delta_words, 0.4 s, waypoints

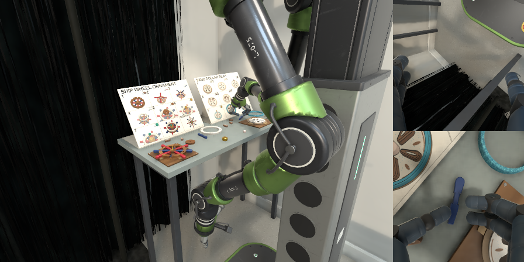R 269 400 1330, 25 86 44, 97 -22 -12, 17, tips 0 -18 129, 12 16 131, -12 16 131. L 37 607 632, 22 72 66, -42 68 -61, 126, tips 0 75 145, 12 -74 147, -12 -74 147. Base. Camera 1225, -1 35 94, 100 4 0

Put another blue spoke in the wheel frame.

R right 11 away 36 tipnear 25 ccw 8 tipleft 12 open 1t500500500i500500500m500500500 L right 0 B500500500
